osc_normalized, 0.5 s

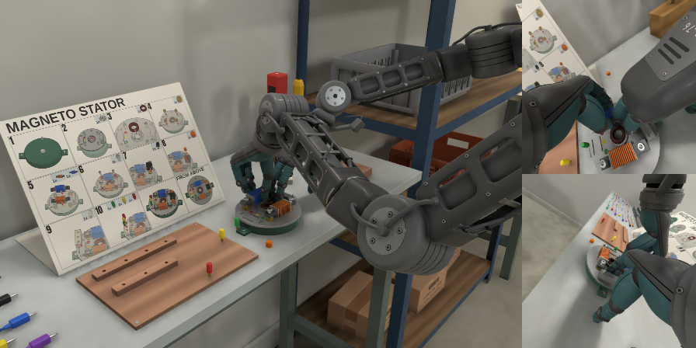R 605 65 36, 2 5 -100, 20 98 5, 87, tips 15 -4 125, 24 97 125, 6 98 125, -10 40 66. L 647 140 51, -9 -6 -99, -100 2 9, 18, tips 16 -30 125, 23 -63 125, 10 -63 125, -10 -43 56. Base. Camera 19 872 529, 59 -70 -41, -76 -65 1

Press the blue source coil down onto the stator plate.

[0.000, 0.000, 0.000, 0.000, 0.000, 0.000, -0.88, 0.000, 0.000, 0.000, 0.000, 0.000, 0.000, 0.000, 0.000, 0.000, 0.000, 0.000, 0.000, -0.056, -0.002, -0.005, -0.018, -0.274, -0.035, 0.94, -0.001, 0.002, -0.002, -0.004, 0.002, -0.003, 0.002, -0.005, 0.010, 0.000, 0.000, 0.000, 0.000, 0.000, 0.000]
